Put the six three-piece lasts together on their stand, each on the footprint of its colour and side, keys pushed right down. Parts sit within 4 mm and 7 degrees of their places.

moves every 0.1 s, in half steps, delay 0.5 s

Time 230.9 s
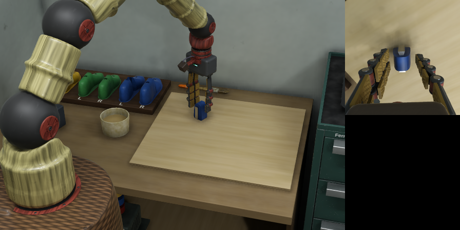C533 R516749655499600500572500430049e469615585

R498496498500500500460
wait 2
R498496500502500500460
R498496500502500500460
hold
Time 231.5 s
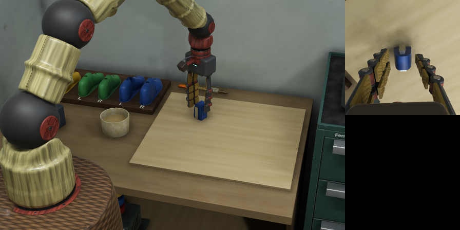C533 R516749655499600500572500430049e469615585

hold
hold
R498494498
R492480501
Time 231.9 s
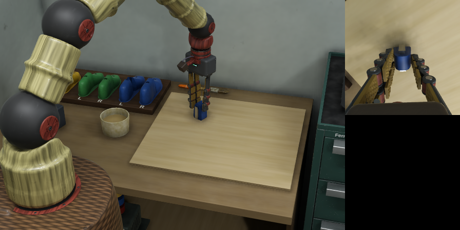C533 R516749655499600500572501430031e469615585

R483464508500498498500
R456446527500492498500
R428436543498486500500
R406436558498480500500
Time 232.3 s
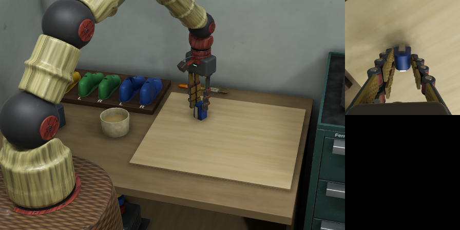C533 R515749655499600500572501430030e469615585

R397442563500474500500
R394452567500472502500
R394454567502472502500
R392460567502472502500
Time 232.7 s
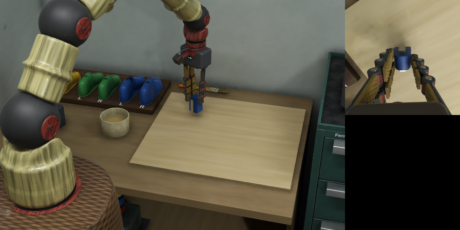C533 R508740660500600500575500434030e463609585

R390462566502472500500
R392468569500474500500
R395476565500474500500
R408492557502480502500
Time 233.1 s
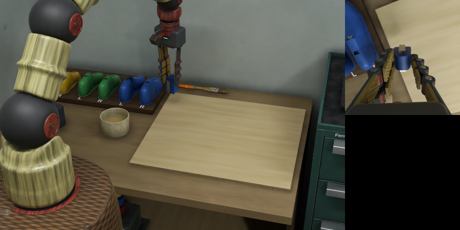C533 R487730674500600500586500449030e451606590

R426508545502488502500
R456520527
R483522510
R500514498
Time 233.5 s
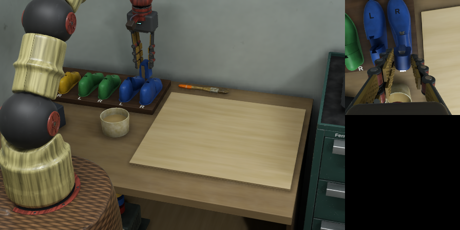C533 R465724688500600499594500467030e440608596

hold
R503496496
hold
hold
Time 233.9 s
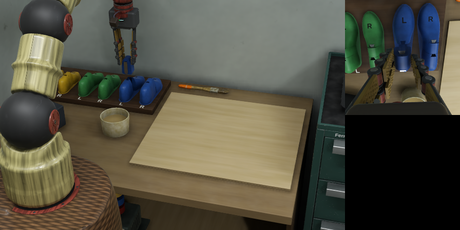C533 R454728695500600500596500472030e435613601

hold
R504496497
R506494497
hold
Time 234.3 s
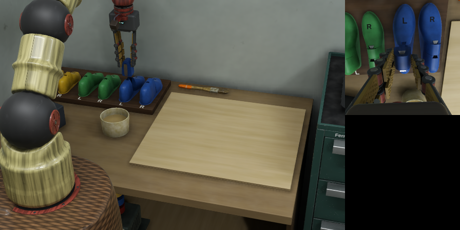C533 R454728695499600500596501472030e435613601

hold
hold
R501498496
R501504496
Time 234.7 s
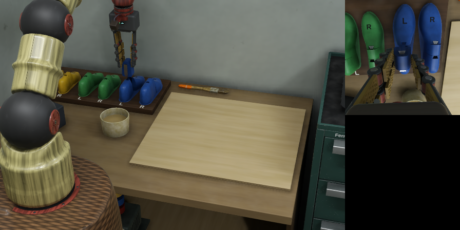C533 R454728695499600500596501472030e436613601

R503508496
R503508496
R502506498500502500500
R501504496
R499500492
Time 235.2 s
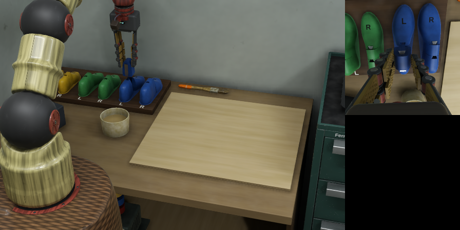C533 R454729695499600500596501472030e436614601

R499500490
R501502494
R501506496
R500508498
